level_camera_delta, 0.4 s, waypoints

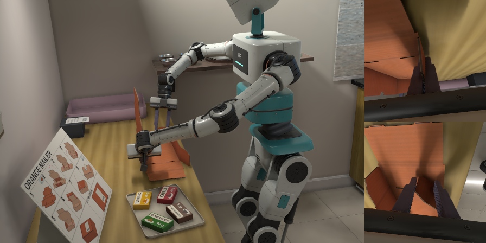R -138 720 1834, -13 91 -40, 99 13 -3, 39. L -200 729 1555, -14 65 75, -98 -1 -18, 2. Base. Camera 1554, -2 34 94, 100 5 0

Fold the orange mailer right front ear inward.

R500500430499501502496 L504500504501503500498 B500500500
